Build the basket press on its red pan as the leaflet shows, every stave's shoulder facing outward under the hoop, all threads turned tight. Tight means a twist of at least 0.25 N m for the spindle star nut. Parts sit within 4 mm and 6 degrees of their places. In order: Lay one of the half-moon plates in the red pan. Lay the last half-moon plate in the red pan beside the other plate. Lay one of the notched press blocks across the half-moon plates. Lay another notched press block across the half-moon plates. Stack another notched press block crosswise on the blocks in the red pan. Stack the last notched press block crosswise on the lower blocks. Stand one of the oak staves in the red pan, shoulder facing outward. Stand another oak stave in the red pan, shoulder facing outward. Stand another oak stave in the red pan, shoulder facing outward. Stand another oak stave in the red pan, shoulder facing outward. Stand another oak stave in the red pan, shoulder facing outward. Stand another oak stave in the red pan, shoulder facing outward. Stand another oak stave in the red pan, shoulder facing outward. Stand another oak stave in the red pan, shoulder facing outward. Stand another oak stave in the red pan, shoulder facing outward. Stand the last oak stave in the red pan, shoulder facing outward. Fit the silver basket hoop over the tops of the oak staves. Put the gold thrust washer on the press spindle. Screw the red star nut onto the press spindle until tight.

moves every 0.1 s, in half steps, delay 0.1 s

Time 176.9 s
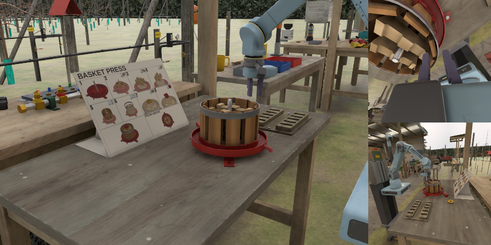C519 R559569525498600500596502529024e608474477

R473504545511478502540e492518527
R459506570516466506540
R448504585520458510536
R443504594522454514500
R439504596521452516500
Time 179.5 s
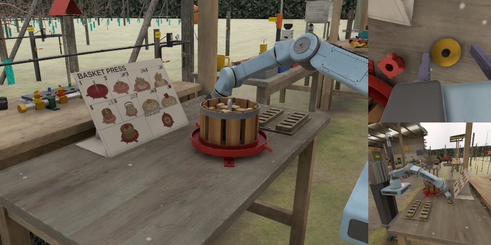C519 R523609581452587514529500596072e601535521

R502508504
hold
hold
R501500501500500500460
R501500501500500500460
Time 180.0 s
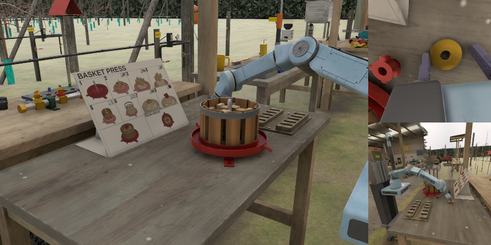C519 R524610582452586515529500596071e602535521

R500500500500500500460
R500500500500500500460
R500500500500500500490
R500500500500500500490
R500500500500500500490
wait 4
R499478499
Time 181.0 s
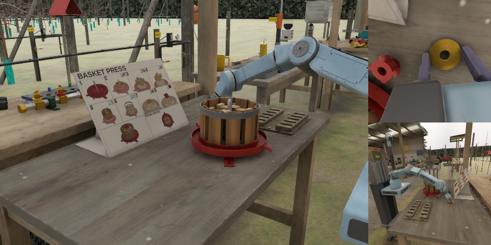C519 R524610582452586515529500596056e602536522

R499452499
R499422501
R501408501
R500398500
R500394500
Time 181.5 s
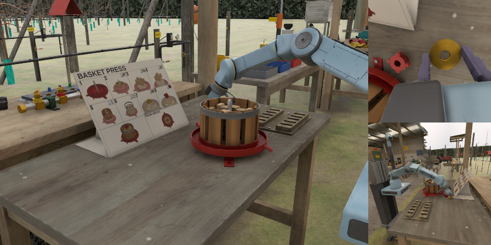C519 R524593582452586515529500596056e603524518

R500396500
R500398497
R503400481500492500500e513456485
R511408461500482500500
R521430438500472500500
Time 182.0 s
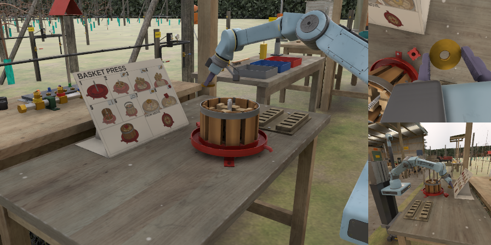C519 R525564578451586512523500597056e606511513

R525456415500464500500
R528478402500458500500
R531492396500454500500
R531500396500454500500
R532500395499454499500
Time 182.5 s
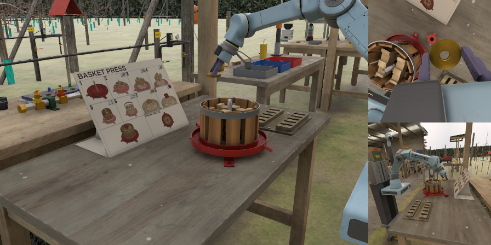C519 R531558555450586495489499599056e621496508

R532500395499454499500
R532502395500454500500
R534502396500454500500
R533502400500454500500
R529510408500458500500
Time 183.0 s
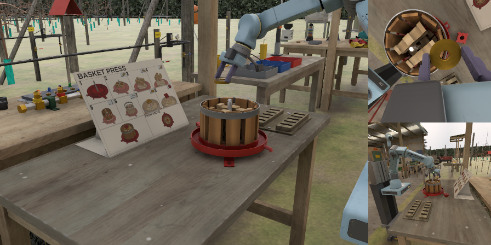C519 R540558524458587473446499584056e630488504

R525520421500464500500
R516530452499478501500
R506534481
R501524499
hold
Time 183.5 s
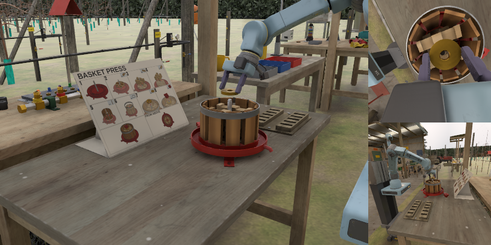C519 R544565513463586466432500573056e633489505

R500500500
hold
hold
R501510499
R503522497499500499500
R501528499
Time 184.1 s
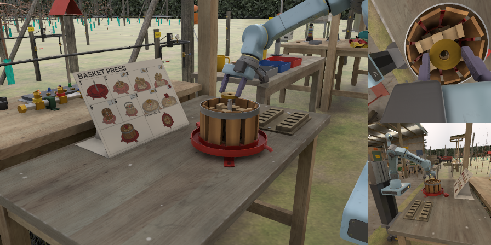C519 R544568512464586465432501573056e632490506

R500526500
R500524500
R501524499e499514513
R500524500e501514511
R501522501e498512509
